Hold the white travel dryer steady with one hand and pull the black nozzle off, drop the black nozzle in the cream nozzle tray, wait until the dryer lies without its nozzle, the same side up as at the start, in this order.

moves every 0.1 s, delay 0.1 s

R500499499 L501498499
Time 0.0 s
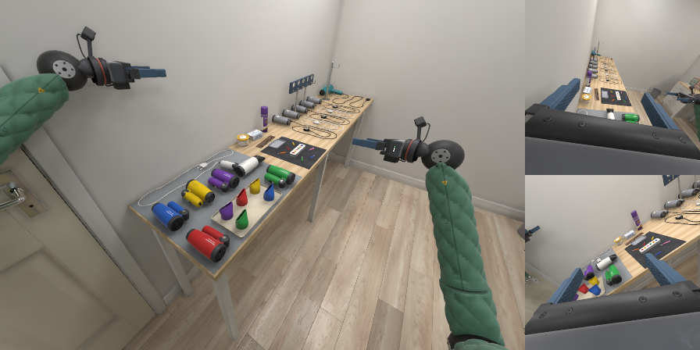C537 R586579407432516571572531562110e635661281 L420528425570511570571495430110e326582290

R497500501501498499500 L502501499500499501500
R492501505501495497497 L505506500501497502497
R485503510502492495500 L508512501501494503500
R479505513503490493494 L512516501501492504495
R475508516503488492500 L514520501501491505500
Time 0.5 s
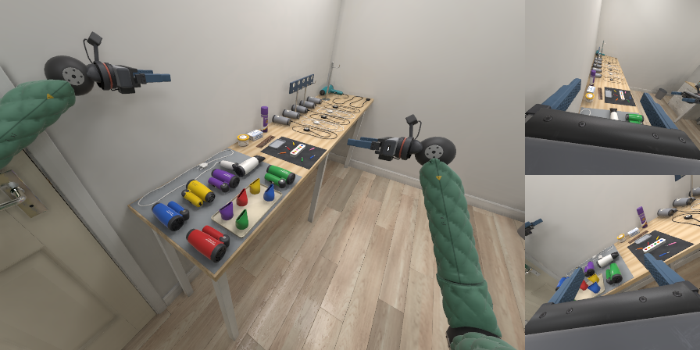C537 R581581410427518566568526569104e635659284 L422533426565513575575498434105e325582290

R473508517503486491500 L515522502501490505500
R470508519504485490500e493486535 L517525503500489505500
R470509519504484490495e490485536 L519527503500488506495
R470509519504484490500e489484536 L518527503500488506500
R471508518504485490500e489482536 L518527503500489505500
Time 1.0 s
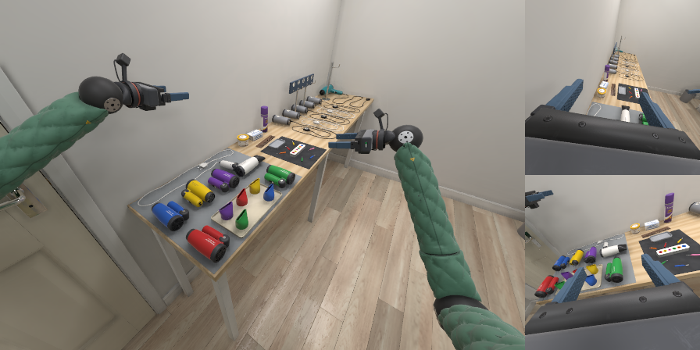C537 R566586420416528546550510586099e634652299 L431546427548518586587507450100e328586293

R472508518504485490500e487483536 L519527503499490505500
R472508518504485490495 L520528503498491505495
R472509518504485490500 L521528503497491505500
R472509519504485490500 L521529504496492504500
R472509519504485490500 L521529504496494504500
